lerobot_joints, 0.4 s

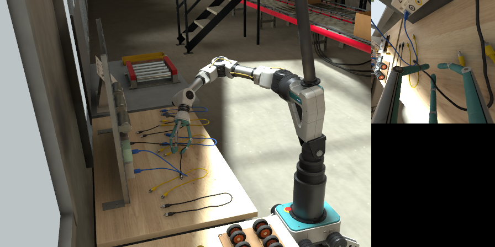R joints 109 57 -112 97 -55 34 -44, 675 -87 49, 35 65 -67, -32 -59 -74, 26, tips 0 -18 200, 17 11 200, -17 10 200. Torso joints 211. Base. Camera 963 1562 986, -18 -88 -43, -97 23 -7
{"j1.pos": 109.5, "j2.pos": 57.4, "j3.pos": -111.7, "j4.pos": 96.8, "j5.pos": -55.2, "j6.pos": 34.1, "j7.pos": -43.6, "grip.pos": 15, "thumb_x.pos": 0.0, "thumb_y.pos": -18.4, "thumb_z.pos": 199.8, "index_x.pos": 17.4, "index_y.pos": 10.6, "index_z.pos": 200.0, "middle_x.pos": -17.0, "middle_y.pos": 10.4, "middle_z.pos": 200.2, "t1.pos": 210.6, "forward.pos": 0.0, "left.pos": 0.0, "turn_left.pos": 0.0}

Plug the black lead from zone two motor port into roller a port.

{"j1.pos": 110.1, "j2.pos": 57.7, "j3.pos": -111.4, "j4.pos": 97.0, "j5.pos": -55.2, "j6.pos": 35.0, "j7.pos": -43.3, "grip.pos": 14, "thumb_x.pos": 0.0, "thumb_y.pos": -18.8, "thumb_z.pos": 200.1, "index_x.pos": 16.1, "index_y.pos": 9.7, "index_z.pos": 199.2, "middle_x.pos": -16.4, "middle_y.pos": 9.6, "middle_z.pos": 199.3, "t1.pos": 210.6, "forward.pos": -0.1, "left.pos": 0.1, "turn_left.pos": 0.0}
